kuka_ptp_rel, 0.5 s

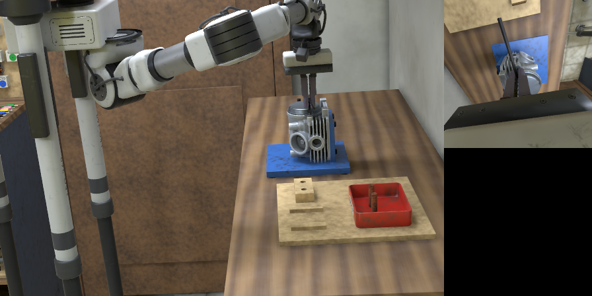R joints 41 108 -85 113 109 -87 158, 661 137 174, 0 0 -100, -100 -8 0, 4. Torso joints 652. Base. Camera 628 -1573 657, -10 94 -32, 99 8 -8

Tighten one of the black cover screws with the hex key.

PTP_REL {A1 -0.55, A2 -3.67, A3 3.29, A4 -0.39, A5 -1.96, A6 -4.45, A7 -35.89}
GRIP(0.3)
